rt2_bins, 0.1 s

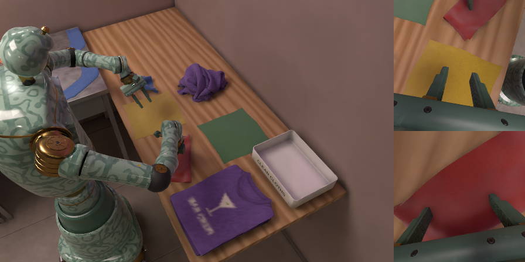R 461 -140 815, 2 -1 -100, 71 70 1, 100. L 438 142 941, 27 -48 -84, -96 -14 -22, 38. Base. Camera 207 -928 1984, 27 59 -77, 89 -45 -3

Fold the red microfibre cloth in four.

0 127 127 128 129 128 123 23 128 128 128 128 128 128 166 128 128 128
